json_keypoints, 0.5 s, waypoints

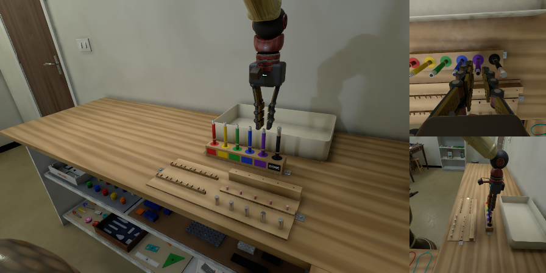R 771 -156 154, 1 0 -100, -19 -98 0, 16. Base. Camera 100 -235 436, 83 35 -44, 36 -93 -7
{"arm": {"points": [770.3, -155.3, 274.0, 774.3, -137.9, 154.0, 767.5, -173.3, 154.0]}, "base": [0.0, 0.0, 0.000]}

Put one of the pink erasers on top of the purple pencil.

{"arm": {"points": [761.4, -156.9, 288.8, 765.5, -139.5, 168.8, 758.7, -174.8, 168.8]}, "base": [0.1, 0.0, 0.000]}
